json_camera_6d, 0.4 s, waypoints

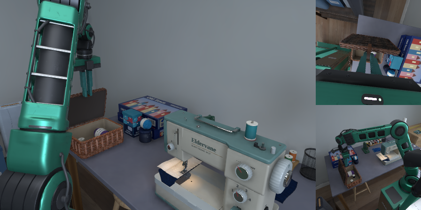R -325 -54 1068, -5 92 39, 70 -25 67, 14. Camera 574, 0 -94 -34
{"arm": {"position": [-0.325, -0.054, 1.068], "rotation": [-0.717, -0.302, 0.628, 0.695, -0.250, 0.674], "gripper": 0.014}}

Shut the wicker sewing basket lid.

{"arm": {"position": [-0.277, 0.002, 1.038], "rotation": [-0.712, -0.365, 0.600, 0.696, -0.248, 0.674], "gripper": 0.013}}
